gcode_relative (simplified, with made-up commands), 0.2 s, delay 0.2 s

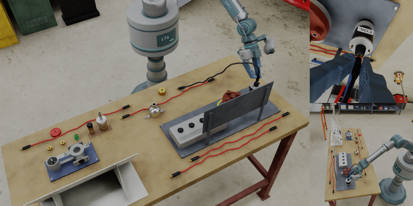R 841 83 154, 55 -6 -83, 12 99 1, 13. Base. Camera 1546 -911 1212, -59 33 -73, 54 84 -6

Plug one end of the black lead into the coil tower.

G91 G1 X0.3 Y0.0 Z-0.3 A0.0 B0.0 C0.0 S0.1
